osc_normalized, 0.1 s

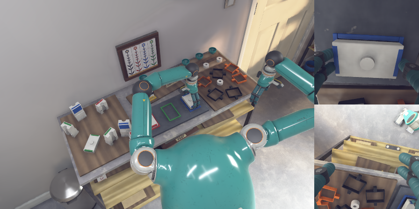R 342 -407 182, 1 0 -100, -53 85 -1, 99, tips 0 -59 145, 12 57 147, -12 57 147. L 507 -91 51, 0 1 -100, 96 28 0, 95, tips 0 57 146, 12 -55 147, -12 -55 146. Base. Camera -364 192 1117, 64 -6 -77, -19 -98 -8

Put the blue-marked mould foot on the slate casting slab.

[0.000, 0.000, 0.000, 0.000, 0.000, 0.000, -0.57, 0.000, 0.000, 0.000, 0.000, 0.000, 0.000, 0.000, 0.000, 0.000, 0.001, -0.004, -0.012, -0.007, -0.001, 0.000, -0.28, 0.000, 0.000, 0.000, 0.000, 0.000, 0.000, 0.000, 0.000, 0.000, 0.000, 0.000, 0.000]
